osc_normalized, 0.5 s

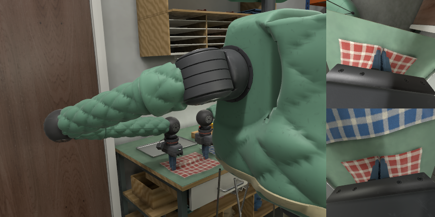R 556 -198 814, 0 1 -100, -100 -2 0, 2. L 555 17 814, 0 0 -100, 100 2 0, 3. Base. Camera -430 707 1346, 82 -54 -19, -56 -83 -6

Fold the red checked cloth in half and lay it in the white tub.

[-0.002, 0.004, 0.162, 0.000, 0.000, 0.000, 1.00, -0.001, 0.005, 0.157, 0.000, 0.000, 0.000, 0.89, 0.000, 0.000, 0.000]
